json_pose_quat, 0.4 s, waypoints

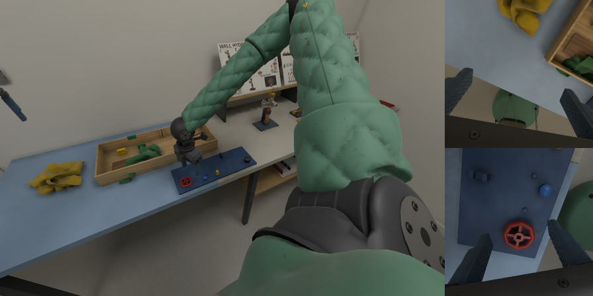R 577 -282 863, -1 -1 -100, -98 -20 1, 70. L 858 159 1146, 0 0 -100, 0 -100 0, 110. Head -42 41. Camera 127 -57 1410, 55 -51 -66, -67 -74 1
{"right": {"position": [0.577, -0.282, 0.863], "rotation": [0.006, 0.776, -0.631, 0.001], "gripper": 0.070}, "left": {"position": [0.858, 0.159, 1.146], "rotation": [0.001, -1.000, 0.000, 0.001], "gripper": 0.110}, "head": [-0.734, 0.714]}

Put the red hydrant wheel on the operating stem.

{"right": {"position": [0.575, -0.246, 0.851], "rotation": [0.003, 0.776, -0.630, 0.000]}, "left": {"rotation": [0.002, -1.000, 0.000, 0.001]}}
